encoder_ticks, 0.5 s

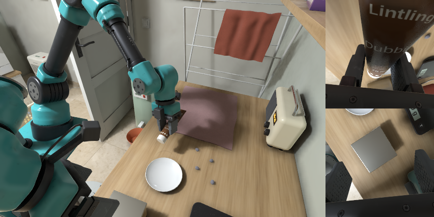R joints -12 8 117 -3 31 127, 535 -216 224, 40 37 -84, 85 -49 19, 94. L joints -17 31 109 -14 33 -90, 611 114 87, 18 -26 -95, 87 -41 27, 40. Camera 690 -333 540, -17 76 -62, 97 23 1
1910,2139,3379,2011,2403,3497,94,1855,2406,3283,1885,2419,1028,40

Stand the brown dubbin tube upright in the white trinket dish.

1910,2139,3379,2012,2403,3497,94,1797,2389,3387,1460,2345,1294,0
